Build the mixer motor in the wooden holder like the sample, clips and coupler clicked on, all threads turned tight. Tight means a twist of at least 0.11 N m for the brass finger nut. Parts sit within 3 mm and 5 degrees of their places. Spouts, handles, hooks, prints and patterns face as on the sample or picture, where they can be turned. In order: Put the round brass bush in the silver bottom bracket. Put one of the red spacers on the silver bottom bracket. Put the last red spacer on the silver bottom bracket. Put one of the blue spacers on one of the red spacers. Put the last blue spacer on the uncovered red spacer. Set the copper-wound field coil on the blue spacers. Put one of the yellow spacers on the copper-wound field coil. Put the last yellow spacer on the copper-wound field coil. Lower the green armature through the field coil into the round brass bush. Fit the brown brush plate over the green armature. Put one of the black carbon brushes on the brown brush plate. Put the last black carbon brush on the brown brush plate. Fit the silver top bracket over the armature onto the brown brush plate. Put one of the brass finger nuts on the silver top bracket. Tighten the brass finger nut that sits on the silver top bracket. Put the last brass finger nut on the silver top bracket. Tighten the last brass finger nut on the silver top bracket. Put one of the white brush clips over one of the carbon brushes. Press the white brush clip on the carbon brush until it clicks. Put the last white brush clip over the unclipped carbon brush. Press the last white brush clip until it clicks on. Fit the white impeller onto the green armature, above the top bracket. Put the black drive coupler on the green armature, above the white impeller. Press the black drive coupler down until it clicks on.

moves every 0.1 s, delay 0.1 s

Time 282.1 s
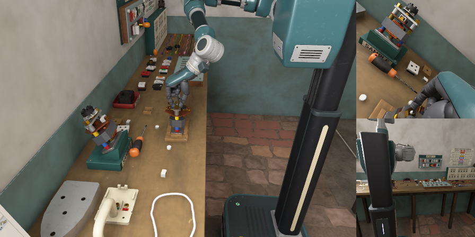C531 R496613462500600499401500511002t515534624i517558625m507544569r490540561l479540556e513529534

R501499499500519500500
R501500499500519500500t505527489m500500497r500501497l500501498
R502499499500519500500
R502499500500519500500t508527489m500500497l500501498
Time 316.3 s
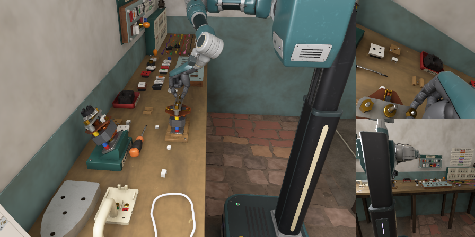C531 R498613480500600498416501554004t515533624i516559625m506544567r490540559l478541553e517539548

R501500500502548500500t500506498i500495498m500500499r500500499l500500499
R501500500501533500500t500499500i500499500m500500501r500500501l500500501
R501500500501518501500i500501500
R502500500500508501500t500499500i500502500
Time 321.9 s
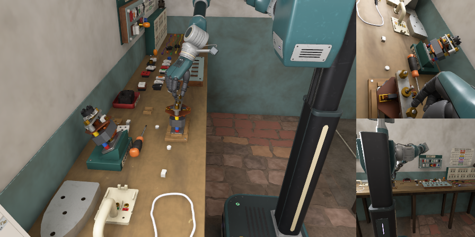C531 R499612480500600499425499434007t515533624i516565625m506544574r490540566l478539560e531522567

R500500497500553500500t501512496i501486496m500500497r500500497l501500497
R500500497500556500500i502488496m500500497e473520463
R500500498501556500500t503513496m500500497r500500497l501501497e472511454
R500500499501556500500m500500497r500500497
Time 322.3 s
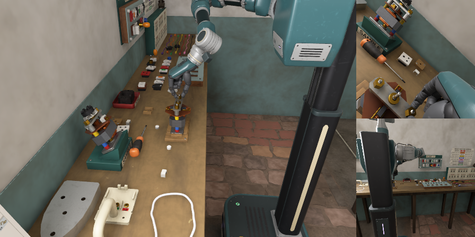C531 R498612480500600498400500505003t513534624i516559624m506544571r490540563l479539557e523534559

R501499499501556500500i501491497m500500497l501501498e480516455
R501500499501556500500t505514496m500500497r500500497l500500498
R500500499502554500500t504510497i501493498
R500499499502541500500t501504499i500498499m500500501r500500501l500500501
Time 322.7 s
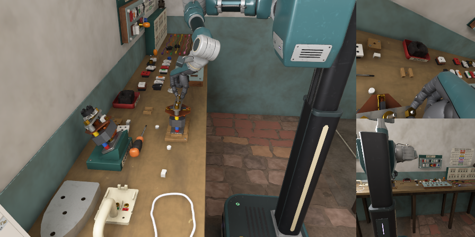C531 R499613481500600499436501577003t513534624i516559624m507544568r490540560l479540554e515541541

R500499499501526501500t500499500i500501500
R500500500500513501500t500499500i500501500
Rt501499500i500502500e494455482
R501500499i500502500
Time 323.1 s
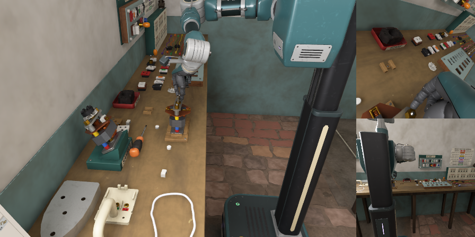C531 R498613481499600500465500594006t512531624i516560624m507544569r490540561l479540555e513546535

Ri500501500
R501500498501497500500
R500499499501477500500e500481506
R500499499500456500500t501500499
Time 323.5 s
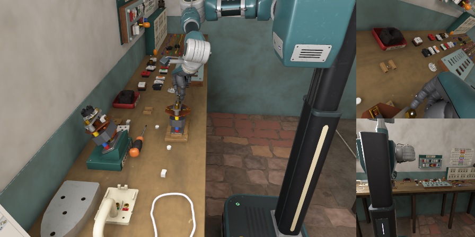C531 R498613481499600500460499591007t512531624i516561624m507544569r490540561l479540555e513546535

R501499499500446500500
R502499500500445500500
R501500499500444500500
R501500499500444500500t500501500e522478542
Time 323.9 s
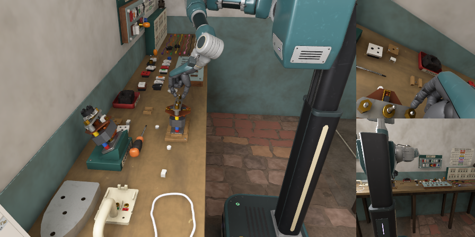C531 R498613481499600500407499536008t513530623i516561624m507544569r490540561l479540555e516535545

R501500498500444500500t500499501i499501501m500500502r500500501l500500501
R502499498500444500500t502499501i499503501m500500505r500500505l500499504
R501500499500445500500t502503500i499499500r500500504
R501499499499447500500t501502500i499499500e516466509
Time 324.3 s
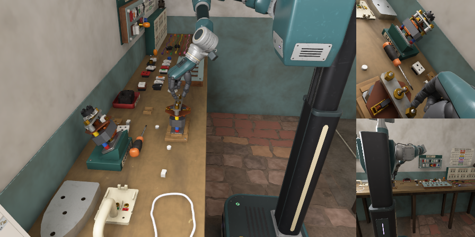C531 R499613480499600501411500455009t514530624i516563625m507544572r490540564l478539558e526526562

R501499498499459500500t500504500i499501500
R500499498499476500500r500500501e502479493
R500499498499504499500t500503501
R501500500499530499500t501502499i501495499r500501500
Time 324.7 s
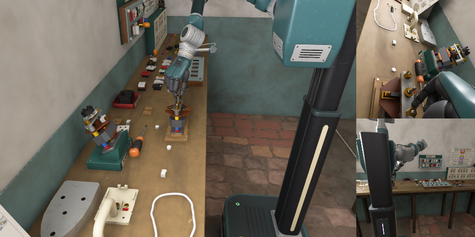C531 R498612480499600500442499419007t515533624i515564625m507544574r490540566l478539559e530514562

R501500501500544500500t501508498i501490498m500500498r500500498l501500498
R499499499500552501500t502512496i502486496m500500497r500500497e485533490
R500500497500555500500m500500497r500500497l501501497
R501500497500556500500t502512496i502488496m500500497r500500497e472516458
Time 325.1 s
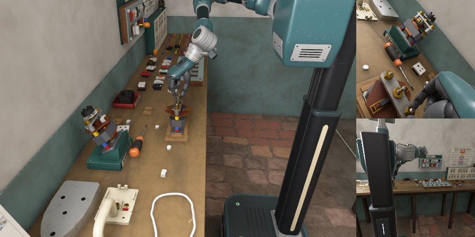C531 R498613481500600499404500472002t514535624i516560625m507544571r490540564l479539557e528530565

R501499498501557500500t503513496m500500497r500500497l501500498
R500499497501557501500t504513496m500500497r500500497l500500498
R500500498501556500500m500500497r500500497l500500498
R500499498501556500500
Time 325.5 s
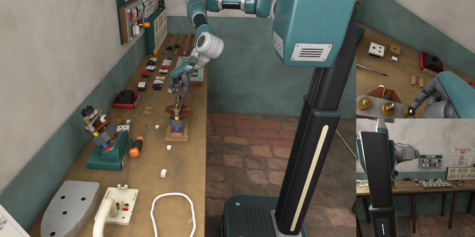C531 R499613481500600499415500552001t512535624i516559624m507544568r490540560l479540555e517538548

R500499498501550500500t503507498i501494498r500500499
R500499498501535501500t500501500i500499500m500500501r500500501l500500501
R500499499501520501500t500499500i500501500
R500500499501509501500t501499500i500502500
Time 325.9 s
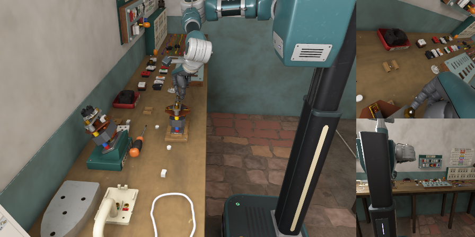C531 R499613481500600500461500592003t511534624i516559625m507544567r490540560l479540554e514547536

Rt502499500i500503500m500500501
Rt502498500i500504500
Ri500502500
R500499499e497481495
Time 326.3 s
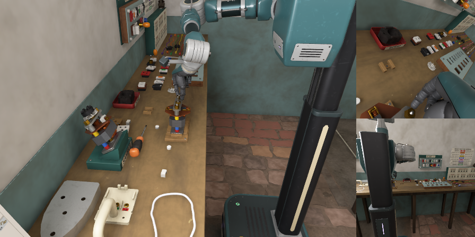C531 R499613481499600500465499594008t511530624i516562624m507544568r490540560l479540555e513548535

R500499499500490500500e497468498
R500500500500469500500t501501499e501466507
R501500500500452500500
R501500500500445500500t501501499
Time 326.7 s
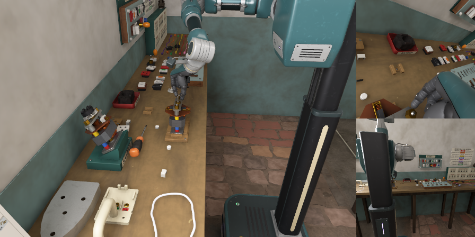C531 R498613481499600500439499579009t513529624i516562624m507544568r490540560l479540555e513537535

R501499500500444500500e516484539
R501499499501444500500t500499500r500500501
R500499498500444501500
R500499497500444500500t500499501i499501501m500500502r500500502l500500502e526482542
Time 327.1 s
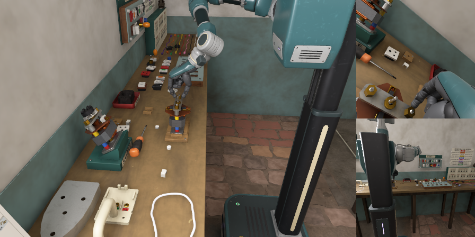C531 R498613481499600500400499508008t513530623i516562624m507544568r490540561l479540555e519529550

R501499498500445500500t502499501i499502501m499499506r500500505l500499505e525478534
R500499498500446500500t502505499i500496499m499499504r500501503l500499503
R500499498499452500500t501503500i500496500m500500504r500500503l501500503
R500499498498465499500t501504501i500500501e504473492
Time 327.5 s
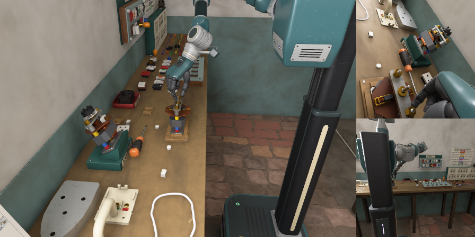C531 R498613480499600500426499433006t515531623i515562625m506543573r491540565l478539559e528519563

R500499497i500502500e502494500
R501499498499511500500t500503501
R501500500500531500500t501505498i501492498m500500499r499501499l500500499
R500500500500541500500t501510496i502487497m500500497r500500497l500500497
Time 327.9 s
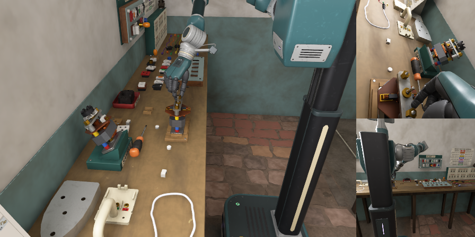C531 R498613480500600499431499428006t515533625i515563625m507544575r491540566l479539560e530518565

R500500498500549500500t501512495i502484496r500500497e485530488
R500500498500554500500i502486496m500500497r500500497l501500497
R500499499501556500500t502513496m500500497r500500497e473517460
R501500499501556500500i502489496m500500497r500500497l500500498e473512454
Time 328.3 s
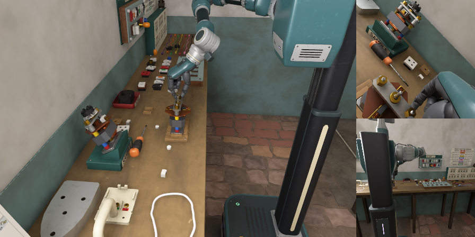C531 R498613480500600498400500493003t514533624i516558625m507544571r490540562l479539556e525532561

R501500499501556500500m500500497r500500497l500500498
R501499499501556500500m500500497r500500497l500500498
R500500499501556499500
R500500499501549499500t502508498i501494498
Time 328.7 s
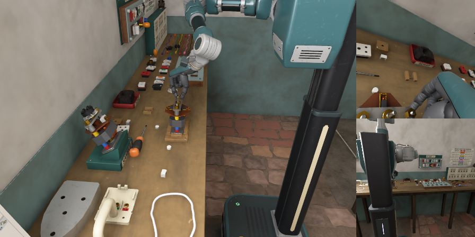C531 R498613481499600499428500569003t514533624i516558625m507544567r491540559l479540554e515540543

R500499499502535500500t500501500i500499500m500500501r500500501l500500501
R500499499502509501500t501499500i500501500m500500502
R500500499501476501500t501499500i500502500
R500500499500453500500t502499500i500502500e502436505
